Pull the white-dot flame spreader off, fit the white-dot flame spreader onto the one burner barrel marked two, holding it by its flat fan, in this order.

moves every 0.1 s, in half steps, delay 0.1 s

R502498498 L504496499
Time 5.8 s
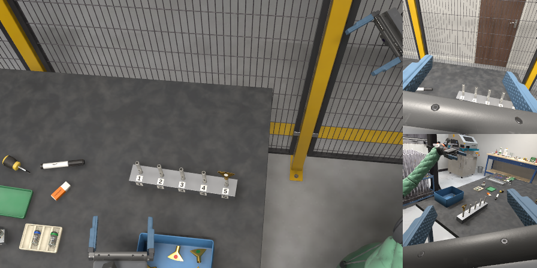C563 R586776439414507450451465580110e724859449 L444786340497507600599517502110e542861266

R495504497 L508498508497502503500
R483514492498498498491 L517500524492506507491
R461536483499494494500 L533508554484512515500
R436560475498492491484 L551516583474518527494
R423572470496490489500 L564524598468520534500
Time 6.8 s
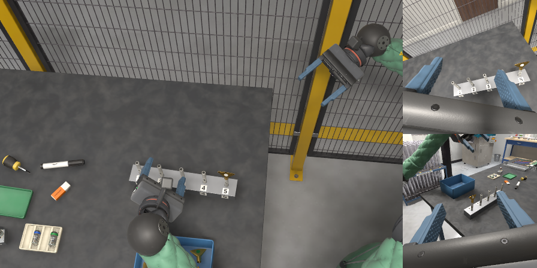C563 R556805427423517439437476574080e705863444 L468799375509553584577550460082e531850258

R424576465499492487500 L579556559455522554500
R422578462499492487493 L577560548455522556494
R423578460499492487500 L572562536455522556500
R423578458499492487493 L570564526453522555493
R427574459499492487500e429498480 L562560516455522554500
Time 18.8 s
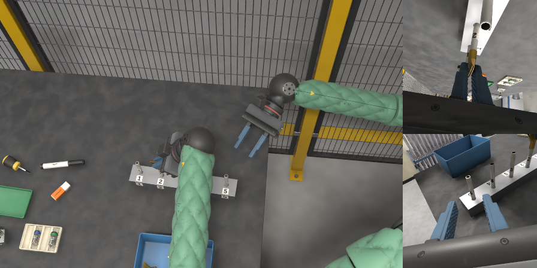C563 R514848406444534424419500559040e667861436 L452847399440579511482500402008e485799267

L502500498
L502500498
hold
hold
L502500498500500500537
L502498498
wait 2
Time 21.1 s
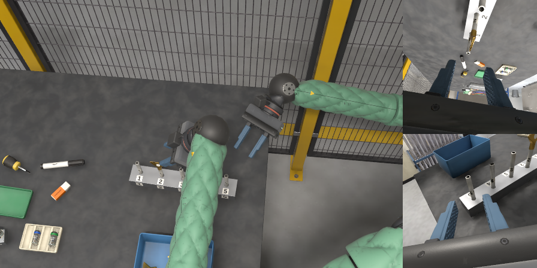C563 R514848406444534424419500559040e667861436 L461829397440579511482500402045e482791266

hold
hold
hold
hold
hold
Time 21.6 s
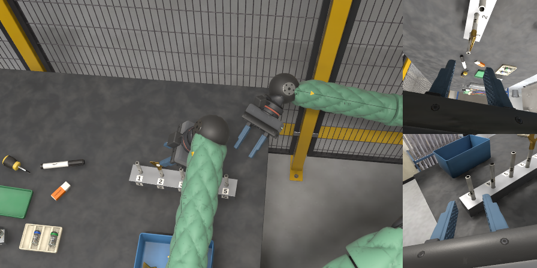C563 R514848406444534424419500559040e667861436 L461829397440579511482500402045e482791266

hold
hold
hold
hold
hold
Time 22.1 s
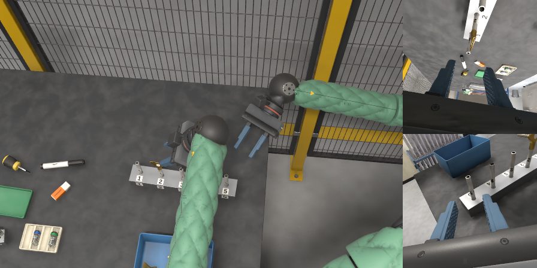C563 R514848406444534424419500559040e667861436 L461829397440579511482500402045e482791266

done
